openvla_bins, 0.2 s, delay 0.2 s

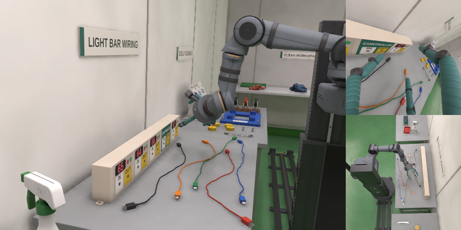R 79 9 1324, -30 19 93, -8 -98 17, 114. Base. Camera 442, 4 -98 -21

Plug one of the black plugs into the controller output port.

121 143 136 128 132 129 112 128 128 128
